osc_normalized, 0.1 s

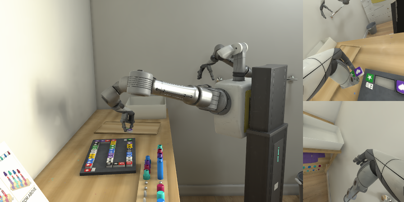R 547 -423 1061, 0 0 -100, 100 0 0, 104, tips 9 -10 133, 25 112 135, 7 113 135, -11 113 131. L 507 399 867, 2 0 -100, -4 100 0, 10, tips 16 -32 134, 16 -69 135, 7 -48 67, -11 -46 60. Base. Camera -694 1424 1349, 69 -70 -20, -72 -70 -2

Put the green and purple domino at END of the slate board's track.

[0.000, 0.000, 0.000, 0.000, 0.000, 0.000, -1.00, 0.000, 0.000, 0.000, 0.000, 0.000, 0.000, 0.000, 0.000, 0.000, 0.000, 0.000, 0.000, -0.069, 0.057, -0.007, 0.002, -0.001, -0.223, 1.00, 0.000, 0.000, 0.000, 0.000, 0.000, 0.000, 0.000, 0.000, 0.000, 0.000, 0.000, 0.000, 0.000, 0.000, 0.000]
